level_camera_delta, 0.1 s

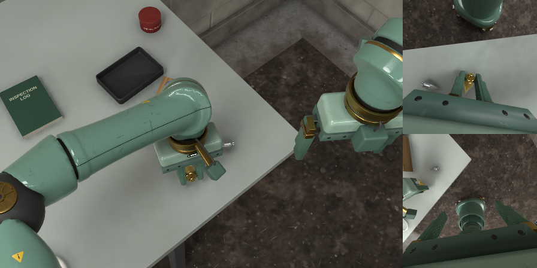R 221 568 285, 0 100 0, 99 0 11, 110. L 0 765 319, 5 99 -14, -94 0 -34, 23. Camera 1608, 2 88 47, 100 -3 0

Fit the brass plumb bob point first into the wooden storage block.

R500500500 L498487504490485496477
